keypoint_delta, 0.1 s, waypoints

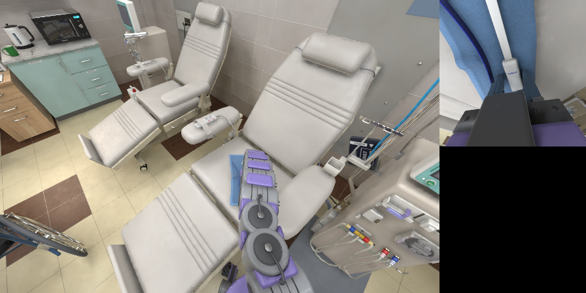R 173 966 548, 0 100 0, 100 0 -3, 42. Base. Head 22 48. Camera 1623, 0 75 67, 100 0 0

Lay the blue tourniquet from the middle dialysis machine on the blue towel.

R501441496471500502528500501 B500500500 E503499
